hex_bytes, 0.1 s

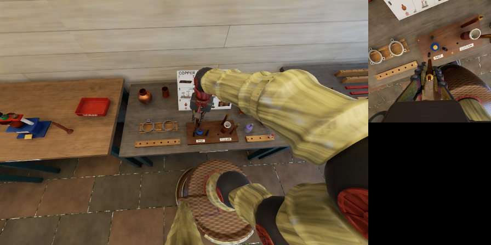R 72 599 337, -2 100 0, 97 2 -24, 15. Base. Camera 872, 0 88 47, 100 0 0

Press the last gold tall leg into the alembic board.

85E9207DD7F57EF7D1FF2800800800
